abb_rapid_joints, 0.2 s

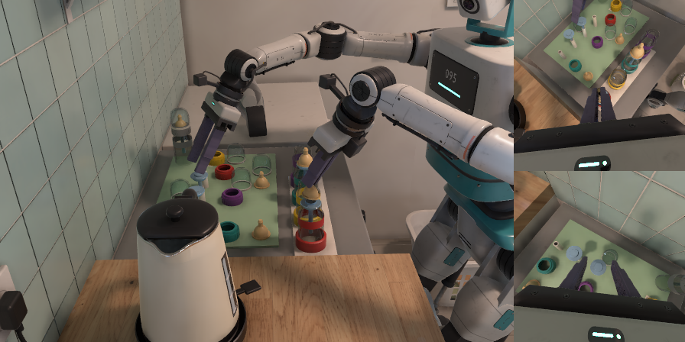R joints 99 11 -100 48 -91 62 27, 732 -90 121, 48 11 -87, 22 -98 0, 58. L joints 96 53 -80 108 -84 73 4, 505 140 171, 30 -40 -87, -80 -60 0, 7. Torso joints 326. Base. Camera 738 1024 679, -12 -87 -47, -99 16 -4
T_ROB_R: MoveAbsJ [98.9,10.9,-100.4,48.2,-90.6,62.4,27.1], vmax, fine, tool0;
T_ROB_R: g_MoveTo 57.9;
T_ROB_L: MoveAbsJ [96.4,52.8,-80.3,108.4,-83.5,72.9,4.2], vmax, fine, tool0;
T_ROB_L: g_MoveTo 6.7;
Set_torso [325.7];
Set_base [0.0,0.0,0.0];

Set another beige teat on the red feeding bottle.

T_ROB_R: MoveAbsJ [97.5,11.6,-101.3,50.0,-92.2,60.3,28.8], vmax, fine, tool0;
T_ROB_L: MoveAbsJ [95.3,53.2,-80.7,109.1,-84.5,71.9,4.3], vmax, fine, tool0;
T_ROB_L: g_MoveTo 5.1;
